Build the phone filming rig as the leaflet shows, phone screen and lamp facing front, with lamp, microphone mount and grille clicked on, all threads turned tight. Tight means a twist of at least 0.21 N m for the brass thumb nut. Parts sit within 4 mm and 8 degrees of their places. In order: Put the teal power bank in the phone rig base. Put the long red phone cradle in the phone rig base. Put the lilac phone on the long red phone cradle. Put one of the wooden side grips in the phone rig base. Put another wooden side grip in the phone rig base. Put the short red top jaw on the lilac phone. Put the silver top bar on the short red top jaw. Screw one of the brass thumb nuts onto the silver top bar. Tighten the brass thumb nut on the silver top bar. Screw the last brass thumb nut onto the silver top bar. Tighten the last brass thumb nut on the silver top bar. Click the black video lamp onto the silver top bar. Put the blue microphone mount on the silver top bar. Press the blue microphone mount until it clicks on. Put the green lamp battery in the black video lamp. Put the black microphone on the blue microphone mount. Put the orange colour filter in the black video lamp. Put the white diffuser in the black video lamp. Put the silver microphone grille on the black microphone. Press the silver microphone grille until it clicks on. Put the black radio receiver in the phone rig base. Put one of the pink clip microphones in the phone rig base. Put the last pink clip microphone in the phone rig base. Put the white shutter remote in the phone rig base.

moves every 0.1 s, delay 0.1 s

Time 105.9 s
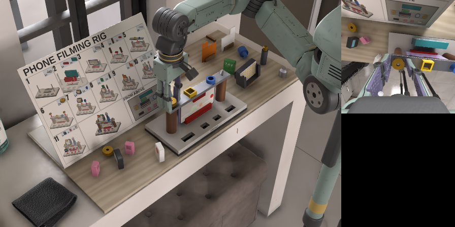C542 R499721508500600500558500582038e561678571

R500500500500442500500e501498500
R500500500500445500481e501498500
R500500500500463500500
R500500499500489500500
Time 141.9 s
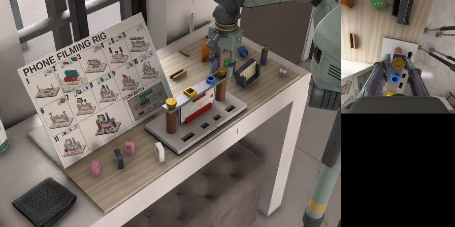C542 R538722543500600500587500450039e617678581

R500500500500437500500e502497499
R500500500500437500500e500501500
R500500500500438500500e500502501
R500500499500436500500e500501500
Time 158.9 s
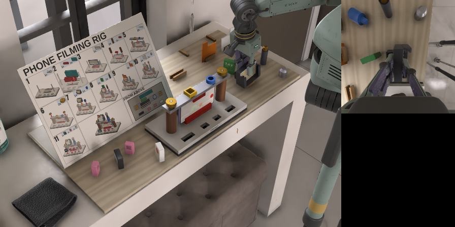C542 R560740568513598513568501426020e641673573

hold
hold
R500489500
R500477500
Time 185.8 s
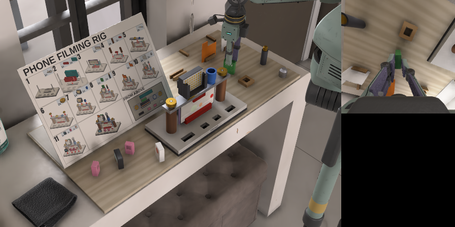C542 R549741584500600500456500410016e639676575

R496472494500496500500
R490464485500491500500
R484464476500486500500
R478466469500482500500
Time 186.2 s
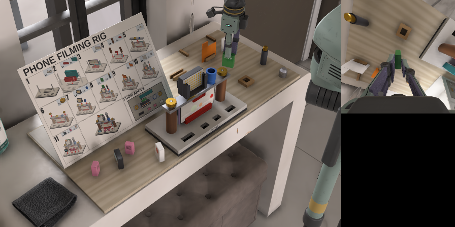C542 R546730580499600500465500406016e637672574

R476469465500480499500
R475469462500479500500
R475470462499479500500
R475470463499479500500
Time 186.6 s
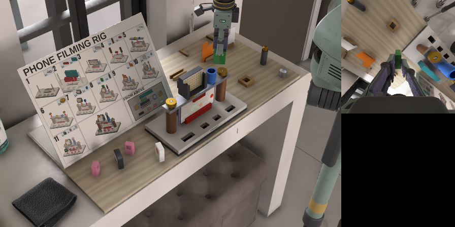C542 R536717565500600501492501400016e627666575

R474470462499478500500
R475470462500478500500
R476471464500479500500
R475470463500479500500e457498501
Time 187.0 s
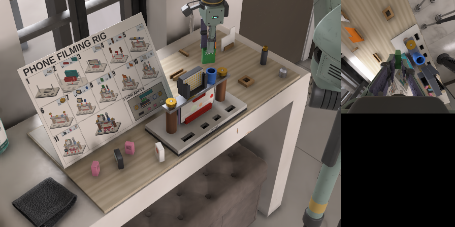C542 R527706552500600500519500402016e613661575

R475471463500479500500e452504502
R475472463499479500500e453500497
R476474465499480500500
R480482469500482500500
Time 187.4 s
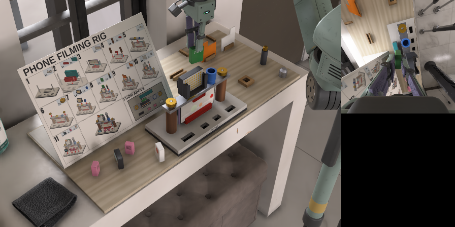C542 R517694536500600500548500412016e594660575

R484492475500485501500
R488506482500490500500
R492517490500494500500
R496523495
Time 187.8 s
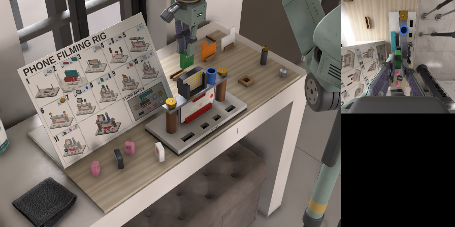C542 R510691525501600500566500425016e582658571

R499522499
R501513500
hold
R500500500
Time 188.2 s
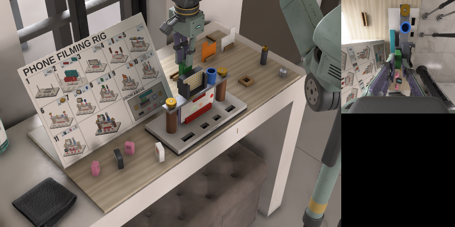C542 R509698524500600500567500426016e581661573

hold
R500500500
R501501499499500500500
R501503498
R501506498
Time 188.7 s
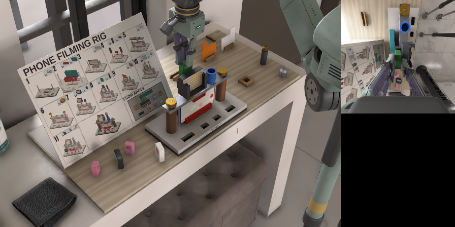C542 R509698524500600499567499426016e581661573

R500509499
R500506499
R500502500
hold
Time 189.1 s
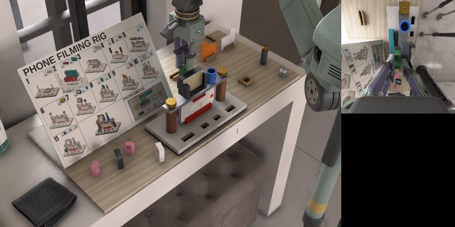C542 R509701524500600499567499426016e581662574

hold
R500503500
R500506500
R500506500
R500502500500500500510
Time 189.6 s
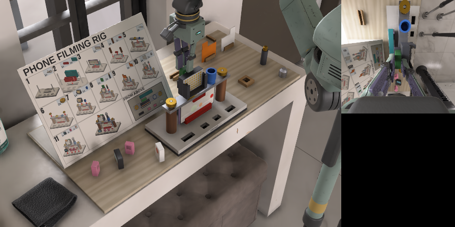C542 R509702524500600499567499426016e582663574

R500500500500500500506
hold
hold
hold
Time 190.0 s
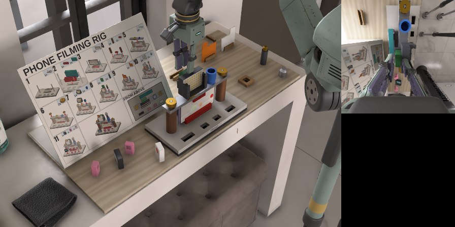C542 R509703524500600499567499426022e582663574

hold
R506493506
R513487514500500500518
R524491525
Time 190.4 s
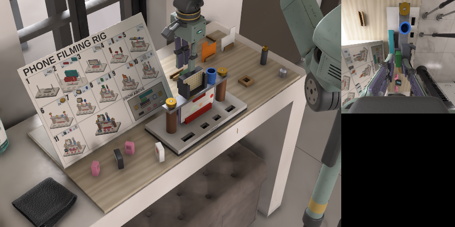C542 R511701525500600499567499426022e582663574

R533502533
R539509539
R540511541
R540511542e557510503
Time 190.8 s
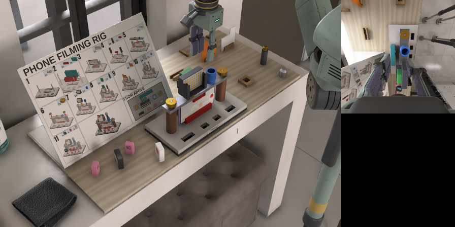C542 R525702539500600499567500426040e598667579

R538511541e558504497
R539511540e559498490
R539512540e554506490
R539511540e551506487
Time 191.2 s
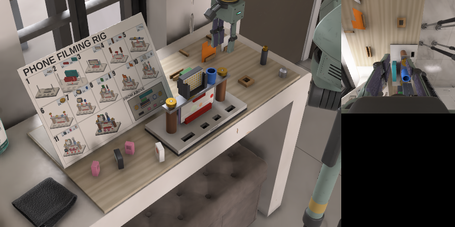C542 R541706556500600499567499426040e622671578

R539512540e548505484
R539511540e545499480
R539511541501500500500e541500479
R540511541e535507482
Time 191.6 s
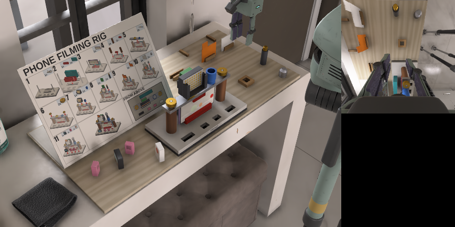C542 R557711573500600499568499426040e642673572

R539512540e531505481
R537513539e527501481
R535515536e523503484
R527520528
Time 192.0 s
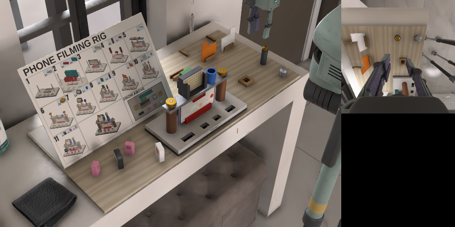C542 R573716589499600499568500426040e656675564

R520526522
R511529513
R505527505
R501517500
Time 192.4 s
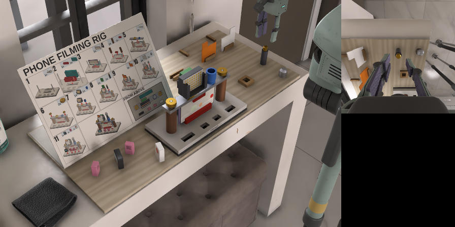C542 R580727597500600499568500426040e662681562

hold
hold
hold
R500500500
R500502500
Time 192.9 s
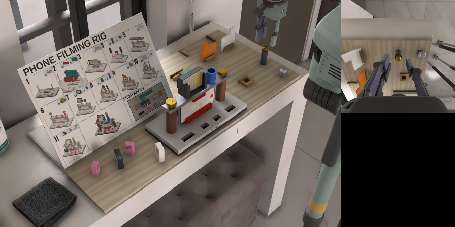C542 R580730597500600500568500426040e662683562

R500510500
R500518500
R500523499
R500523500
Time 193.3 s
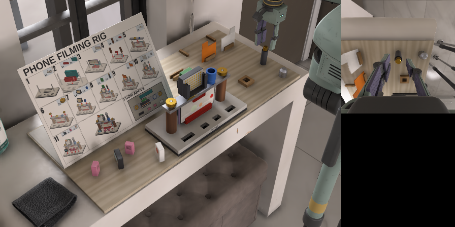C542 R580734597500600500567500426040e663685562

R500523500
R500522500
R500515499
hold
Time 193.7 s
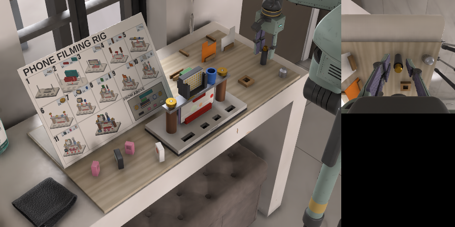C542 R580744597500600500567500426040e664689562

hold
R500499500500500500477
hold
hold
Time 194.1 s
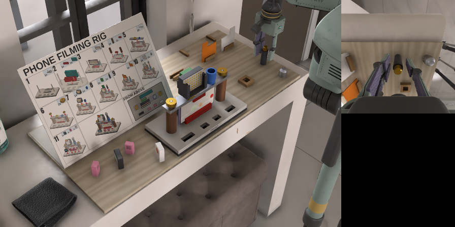C542 R580744596500600500567500426038e664690562

hold
hold
hold
hold
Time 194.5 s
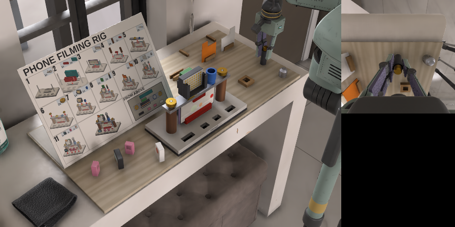C542 R580744596500600500567500426021e664690562

R500500500500500500496
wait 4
R496487496
R491474490
R482467479
R475470470
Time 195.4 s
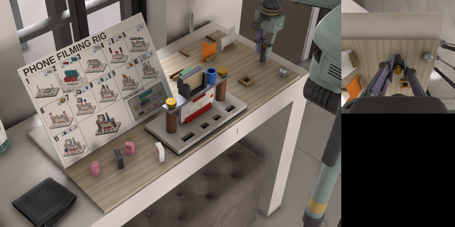C542 R579741595500600500567500426021e663687563

R470472464
R469473462
R467472461
R467473462
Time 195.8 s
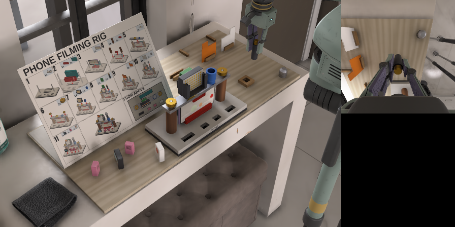C542 R567727581500600500568500426021e656678566

R467473462
R468473462
R468472461
R468473462e461487511
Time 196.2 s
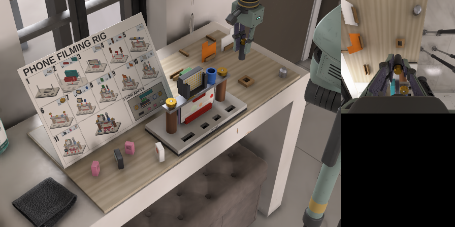C542 R554716565500600500568500426021e643668569

R467473462e457488511
R467473462e453491511
R468473462e452489508
R470477463e454488503
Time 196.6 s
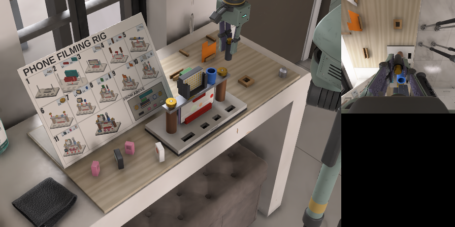C542 R541705549500600500567500426021e626662573

R473484468e456495504
R479494474e464502504
R488507486
R495516495
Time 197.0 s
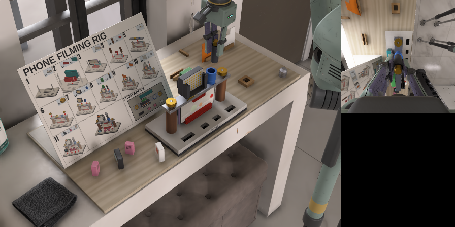C542 R531698537500600500567500426021e608660575

R500514500
hold
hold
hold
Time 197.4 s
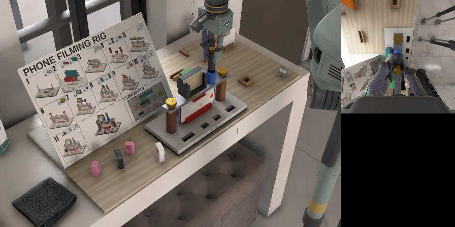C542 R529703535500600500567500426021e607661576

R500501500
R499503499
R499506499
R500508500
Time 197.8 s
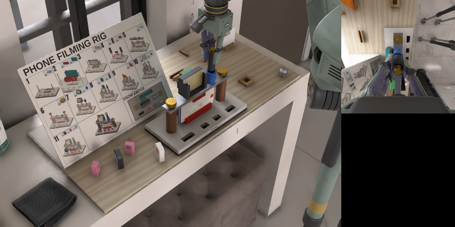C542 R528703534500600500567500426021e607662576

hold
hold
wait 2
R500500500
R500502500
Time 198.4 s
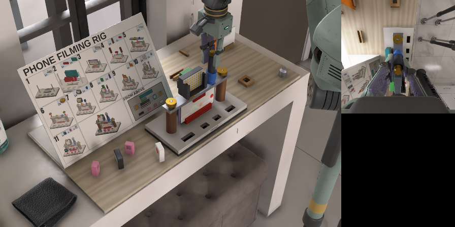C542 R529705535500600500567500426021e607662576

R500506500
R500510500
R500511500
R500509500
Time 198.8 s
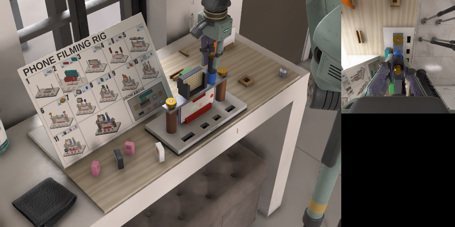C542 R529708535500600500567500426021e607663577

hold
R500501500500500500512
hold
hold
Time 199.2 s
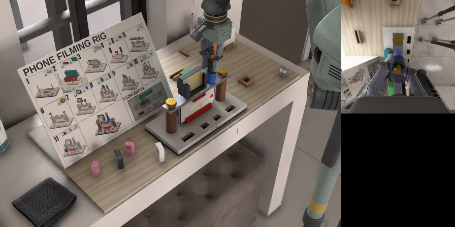C542 R529710535500600500567500426025e607664577

hold
hold
hold
R500480500
R500463503500500500489
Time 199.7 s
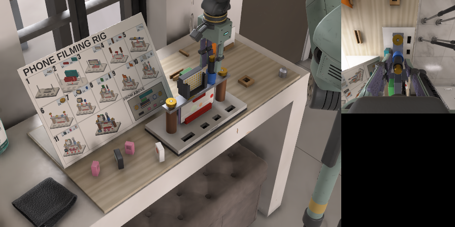C542 R529709535500600500567500426033e607664577

R500462514
R501476529
R500491544
R500501553
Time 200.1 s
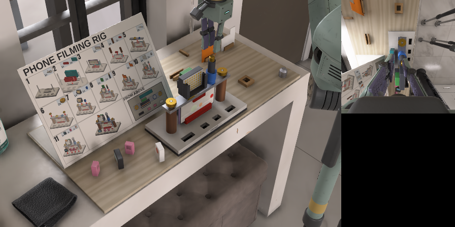C542 R529697540500600500568500426022e608661576

R501507557
R501508559
R501509558
R500509558e505509503
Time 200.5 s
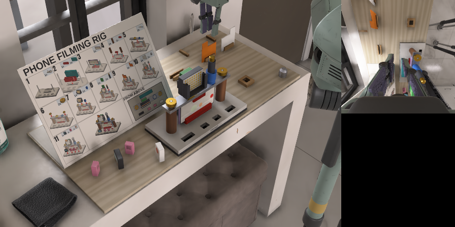C542 R529699566500600499567499426022e613668579

R500510558e506497498
R500510556e504495498
R501514550502500500500
R500520541
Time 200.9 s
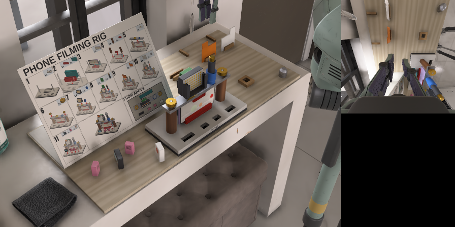C542 R529703589500600499567499426022e614669579

R500527528
R500532519
R500537511
R500539505
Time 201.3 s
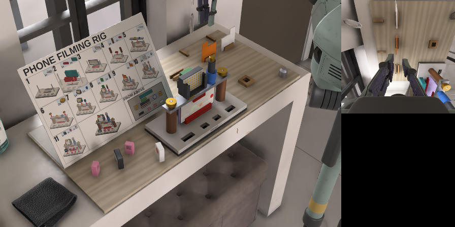C542 R529714600500600500568499426022e614674581

R500538501
R500533500
R499519500
hold
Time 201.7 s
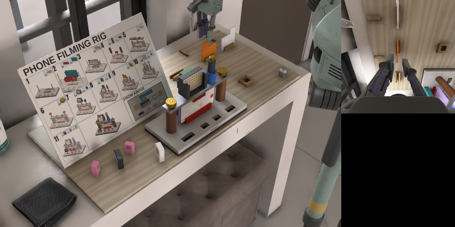C542 R529729601500600500567500426022e616682583

R500500499
hold
R500501500
R500507501500498500500
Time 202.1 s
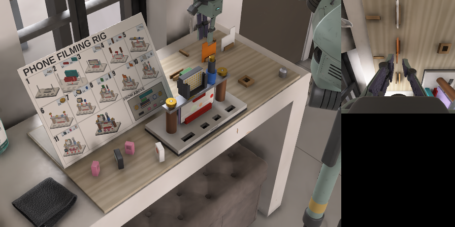C542 R529729601500600500568500426022e616683583

R500515501500496500500
R500520500
R500519500
R500512500
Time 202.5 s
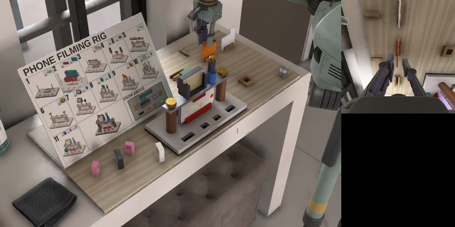C542 R529736601500600500570500429022e617685583

hold
hold
R500500500500500500479
hold
hold
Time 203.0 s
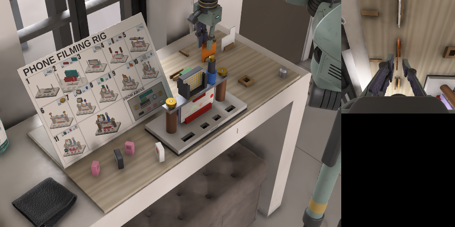C542 R529737601500600500570500429021e617687584

hold
hold
hold
hold
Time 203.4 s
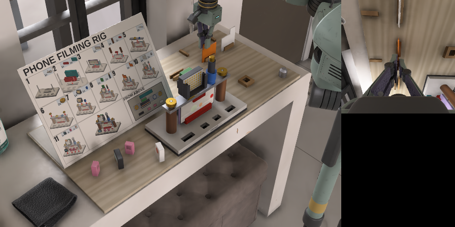C542 R529738601500600500570500428003e617687584

hold
hold
hold
R500488500
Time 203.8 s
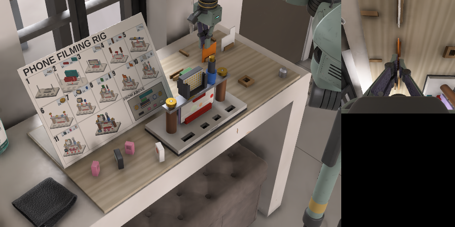C542 R529738601500600500570500428002e617687584

R500475500
R500458500
R500449499
R499445497
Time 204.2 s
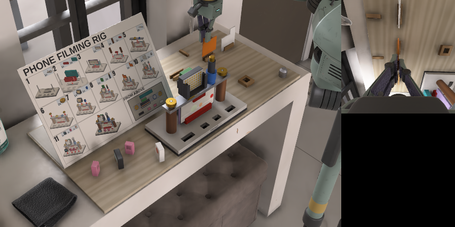C542 R529728601500600500570500429002e616682583

R498449492
R496456484
R495463475
R493471464
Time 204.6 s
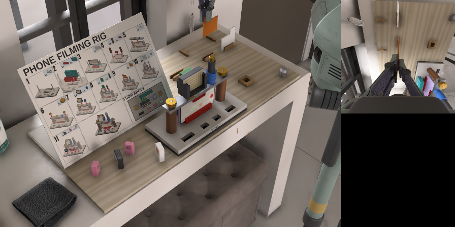C542 R528707598500600500570500429002e613672580

R491478456
R490483450499501500500
R489484447
R489485446
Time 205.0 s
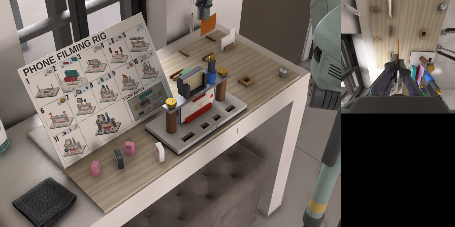C542 R525697580500600501570500428002e611665577

R489485446
R489485446500501500500
R489484446
R489484446e473495496
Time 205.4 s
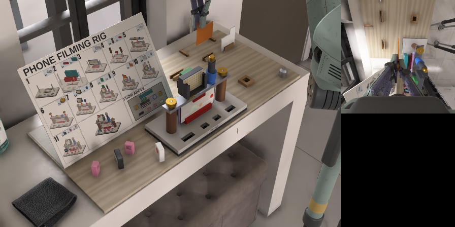C542 R520691558500600501569500428002e605658574

R490485447e470497496
R489486448499501500500e467497494
R489485448e465494491
R490488450e467494489
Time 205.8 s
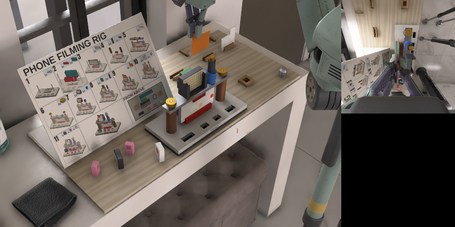C542 R516684536500600501568501427002e593654571

R491492454e466499491
R493503463e471505495
R494513476
R497520487
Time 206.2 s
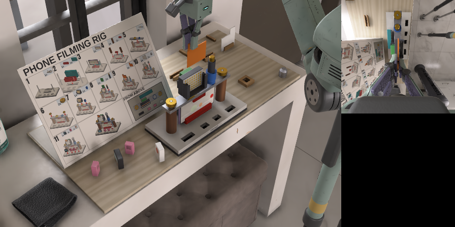C542 R512681517500600501568501427002e579654568

R499520496
R500514500
R500506501
hold
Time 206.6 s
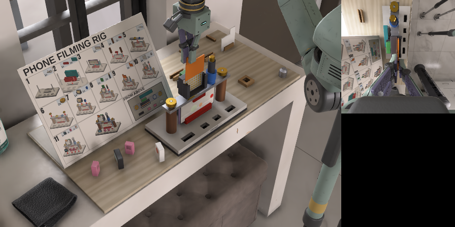C542 R512689514500600500568500427002e578656569

hold
R500501501
R500502501500501500500
R499503502
R499503502
